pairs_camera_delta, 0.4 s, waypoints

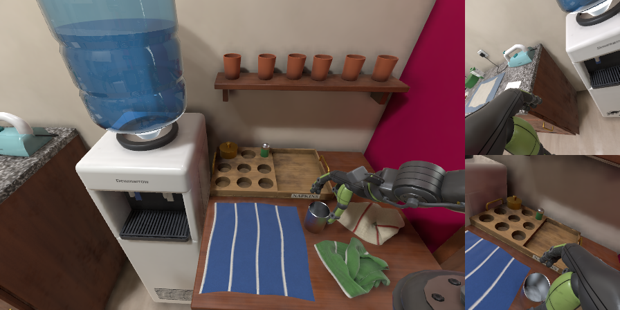R 237 126 569, -34 74 57, -6 -63 77, 80, tips 15 -1 124, 24 94 125, 6 94 125, -10 40 66, -21 39 60. L -441 150 295, 0 79 62, 47 54 -70, 96, tips 15 12 123, 21 -106 124, 4 -106 125, -13 -107 122, -28 -104 102. Base. Head -28 38. Camera 556, 0 -79 -62

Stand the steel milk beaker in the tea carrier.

R: position x=+0 y=+10 z=+8 rotation rx=-0.1 ry=+0.1 rz=+0.0 grip=-1 thumb thumb_x=+0 thumb_y=+0 thumb_z=+0 index index_x=+0 index_y=+0 index_z=+0 middle middle_x=+0 middle_y=-1 middle_z=+0 ring ring_x=+0 ring_y=+0 ring_z=+0 little little_x=+0 little_y=+0 little_z=+0 | L: position x=+0 y=+0 z=+0 rotation rx=-0.1 ry=+0.0 rz=+0.0 | base forward=+0 left=+0 turn_left=+0.0 | head pan=+0.0 tilt=+0.1
